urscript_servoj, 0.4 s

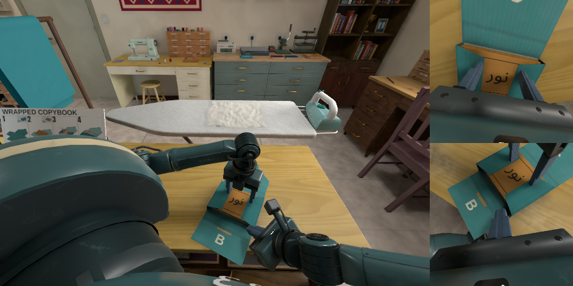R joints 89 5 -123 110 -150 29 57, 326 146 48, 15 66 -73, 99 -9 11, 0. L joints 32 46 -41 111 -124 102 61, 405 247 36, 0 0 -100, 29 -96 1, 71. Torso joints 419. Base. Head 44 38. Camera 90 59 540, 56 55 -62, 70 -72 0
servoj([1.5532, 0.0875, -2.1519, 1.9145, -2.6181, 0.5060, 0.9958]) # right
rq_move(255) # right
servoj([0.5585, 0.8005, -0.7141, 1.9328, -2.1667, 1.7790, 1.0629]) # left
rq_move(91) # left
set_torso([0.419])
set_base([0.000, 0.000, 0.0000])
set_head([0.7720, 0.6694])

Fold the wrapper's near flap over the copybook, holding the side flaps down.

servoj([1.7095, 0.0609, -2.3288, 1.8787, -2.4239, 0.0865, 0.7305]) # right
servoj([0.5487, 0.7966, -0.7218, 1.9143, -2.1760, 1.7594, 1.0535]) # left
set_torso([0.416])
set_base([0.000, 0.000, 0.0001])
